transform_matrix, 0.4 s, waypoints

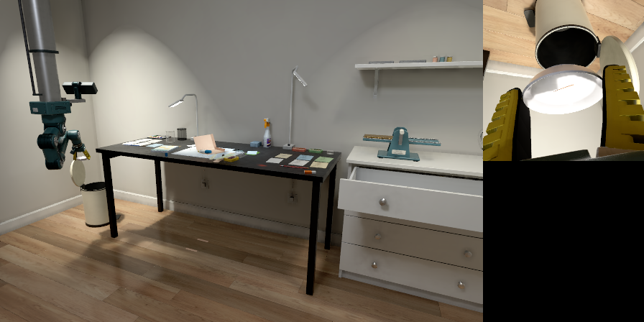R 255 119 657, 37 29 -88, -61 79 0, 76. Base. Camera -1265 -2025 1219, 87 43 -24, 44 -90 0
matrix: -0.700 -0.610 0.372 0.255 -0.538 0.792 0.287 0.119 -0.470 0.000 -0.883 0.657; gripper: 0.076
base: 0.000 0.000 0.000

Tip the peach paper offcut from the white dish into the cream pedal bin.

matrix: -0.700 -0.610 0.372 0.255 -0.539 0.792 0.286 0.119 -0.469 0.000 -0.883 0.630; gripper: 0.066
